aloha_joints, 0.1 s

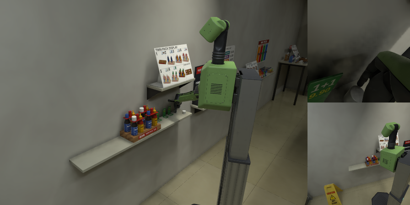R joints 9 48 40 -39 81, 363 -734 26, 8 -19 -98, 11 -97 20, 25, tips 15 19 124, 15 74 126, 6 44 74, -10 40 66. Torso joints 822. Base. Camera 81 1209 844, 23 -91 -36, -97 -25 2
[0.165, 0.835, 0.702, -0.685, 1.406, 0.26, 0.015, 0.019, 0.124, 0.015, 0.074, 0.126, 0.006, 0.044, 0.074, -0.010, 0.040, 0.066, 0.822, 0.000, 0.000, 0.000]

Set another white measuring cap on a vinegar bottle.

[0.181, 0.829, 0.677, -0.674, 1.397, 0.20, 0.015, 0.021, 0.124, 0.015, 0.068, 0.126, 0.006, 0.044, 0.074, -0.010, 0.040, 0.065, 0.822, 0.000, 0.000, 0.000]
